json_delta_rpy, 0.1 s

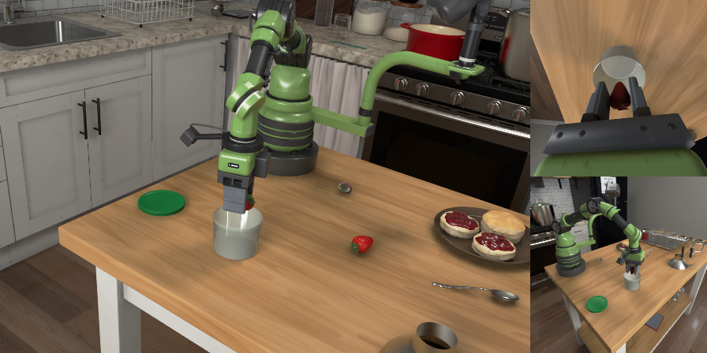R 381 155 99, 0 0 -100, -92 -38 0, 31. Camera 1044 639 547, -75 -49 -44, -58 81 9

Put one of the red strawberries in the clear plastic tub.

{"arm": {"position": {"x": -0.3, "y": 1.4, "z": -6.1}, "grip": 0.31}}
